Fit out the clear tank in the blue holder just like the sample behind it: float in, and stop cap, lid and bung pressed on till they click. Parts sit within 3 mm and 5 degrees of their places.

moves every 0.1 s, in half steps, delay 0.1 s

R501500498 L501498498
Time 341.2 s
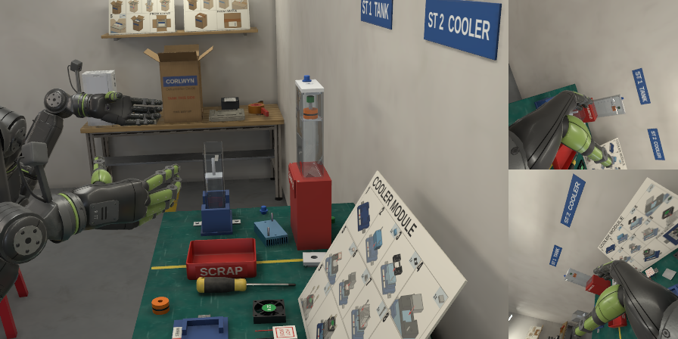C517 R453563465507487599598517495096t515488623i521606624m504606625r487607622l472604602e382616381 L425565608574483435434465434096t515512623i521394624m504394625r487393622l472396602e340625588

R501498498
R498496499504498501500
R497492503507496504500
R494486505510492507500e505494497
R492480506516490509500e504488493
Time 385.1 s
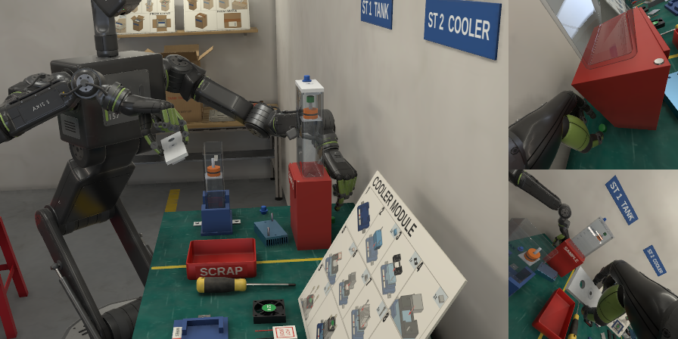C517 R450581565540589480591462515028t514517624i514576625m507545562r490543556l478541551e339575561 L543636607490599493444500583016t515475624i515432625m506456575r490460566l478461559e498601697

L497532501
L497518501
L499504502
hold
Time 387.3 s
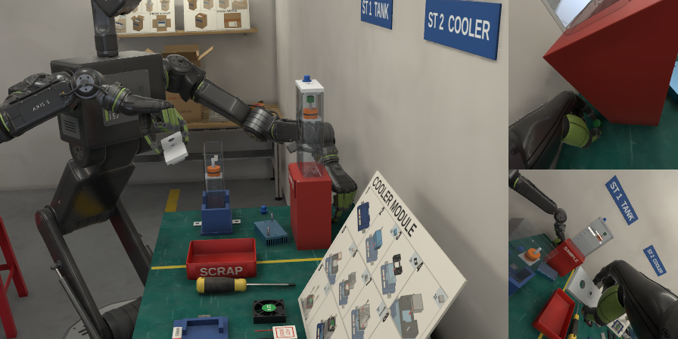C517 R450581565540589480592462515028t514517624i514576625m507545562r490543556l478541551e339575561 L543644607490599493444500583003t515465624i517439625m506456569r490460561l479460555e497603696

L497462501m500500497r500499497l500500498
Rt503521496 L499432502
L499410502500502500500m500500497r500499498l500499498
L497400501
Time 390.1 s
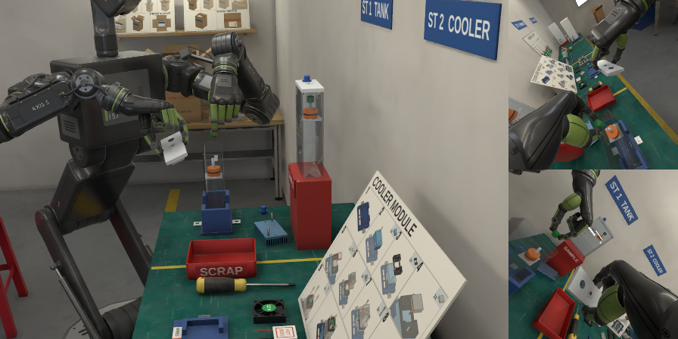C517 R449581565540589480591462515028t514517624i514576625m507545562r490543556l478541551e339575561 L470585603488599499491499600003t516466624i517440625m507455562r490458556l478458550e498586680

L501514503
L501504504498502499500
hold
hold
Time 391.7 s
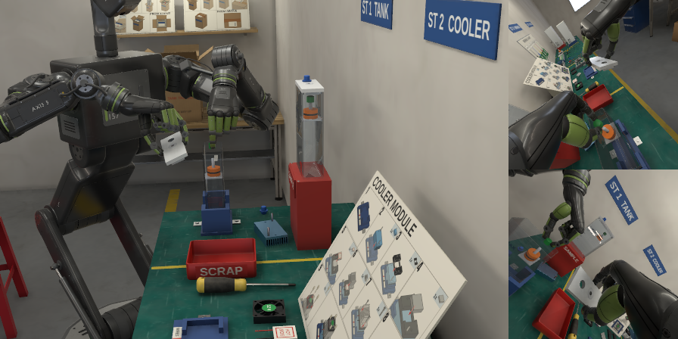C517 R449581565540589480591462515028t514517624i514576625m507545562r490543556l478541551e339575561 L470592603488599498494502600003t516466624i517440625m507455562r490458556l478458550e498591683

L501512503
L501512503
L499512504
L499514504
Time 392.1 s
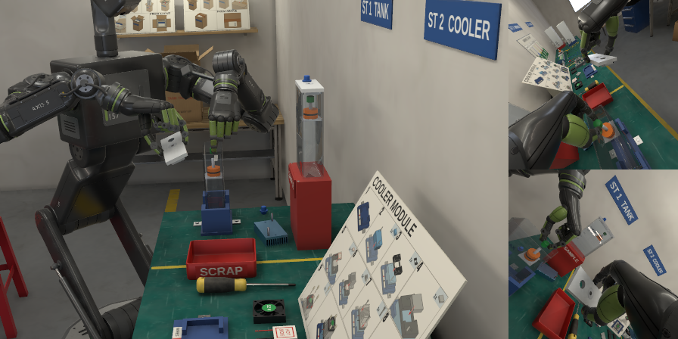C517 R449581565540589480591462515028t514517624i514576625m507545562r490543556l478541551e339575561 L470595603489599497494502600003t516466624i517440625m507455562r490458556l478458550e498593685

L499514502
L499512502
L499510502
L501508504t503485495r500499500
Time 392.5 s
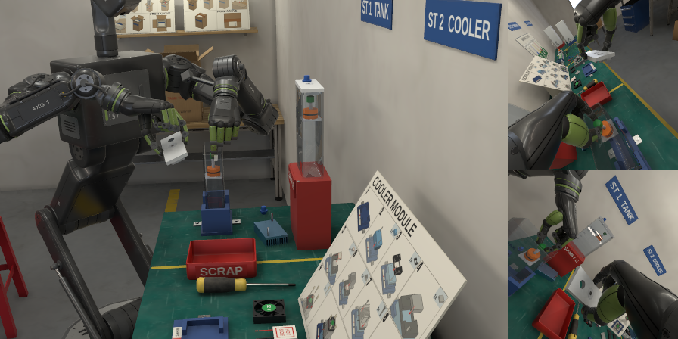C517 R450581565540589480591462515028t514517624i514576625m507545562r490543556l478541551e339575561 L470598603489599497494502600003t516466624i517440625m507455562r490458556l478458550e497595686

L501506504
hold
hold
hold
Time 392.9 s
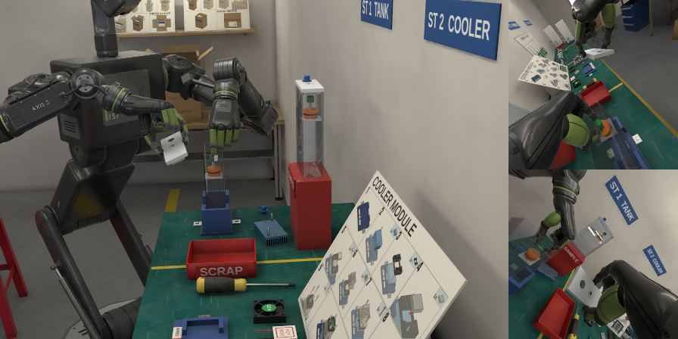C517 R450581565540589480591462515028t514517624i514576625m507545562r490543556l478541551e339575561 L470599604489599497494502600003t517466624i517440625m507455562r490457556l478458550e497596687

hold
Lt502477490i503523490l500500501
Lt503473488i504526488
L499500502t503472488i502528486
L499504502t506474489i499529485l501500500
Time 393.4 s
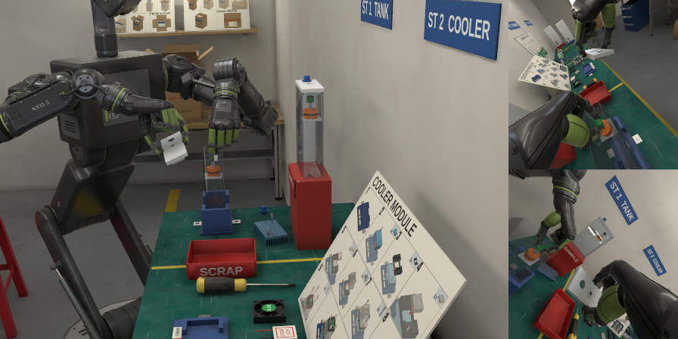C517 R450581565540589480591462515028t514517624i514576625m507545562r490543556l478541551e339575561 L470599604489599497494502600001t515464623i522440625m507455562r490457556l478458551e497596687

L499506502t508474488i503529486
L501508503
L501512503i504527487
L499512502
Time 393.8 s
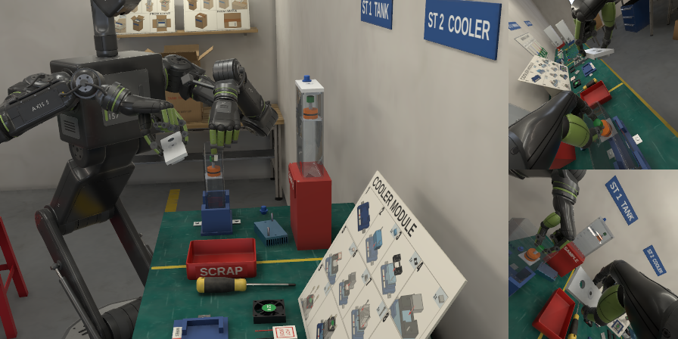C517 R449581565540589480591462515028t514517624i514576625m507545562r490543556l478541551e339575561 L470600603489599497494502600002t518465624i516440625m507455562r490457556l478458551e497596687

L495508503500500500500t502478490i503522489
L491506501t499481491
hold
Lt499480491i502517491
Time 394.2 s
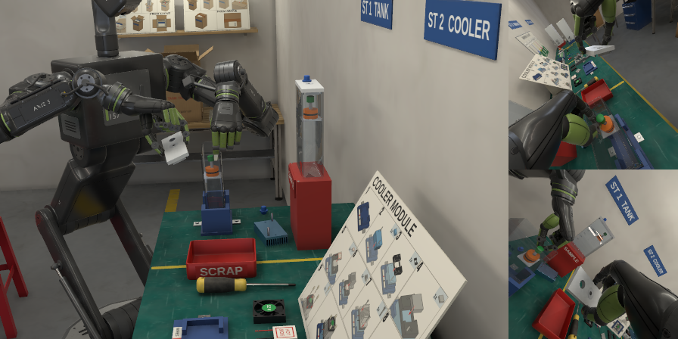C517 R450581565540589480592463515028t514517624i514576625m507545562r490543556l478541551e339575561 L471601604490599497493502600000t520457621i518451621m507455562r490457556l478458551e497597688

hold
Li503518491
L494504500t499483492i502515492m500500501
L499500502t498495498i500503498m500500504r500502504l500500502
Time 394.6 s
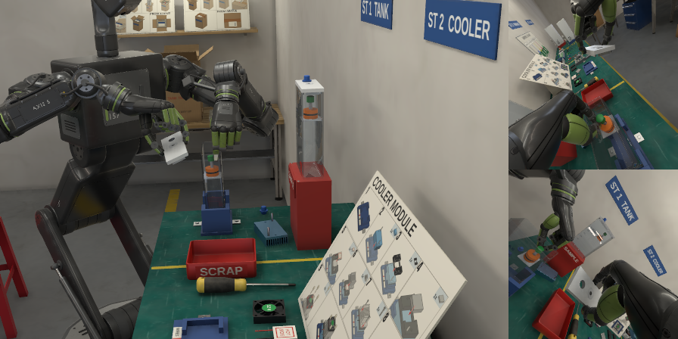C517 R450581565540589480592463515028t514517624i514576625m507545562r490543556l478541551e339575561 L471601604490599497493502600000t519457622i518450622m507455562r490457556l478458551e497597688

L502498501t497510502i499489502m500501508r501504506l501503505
Lt496516503i497484503r500502505l501503507
L499486502t496517503i498482504r500500503
L499460504t497513502i498489502m500500502r500500502l500500504
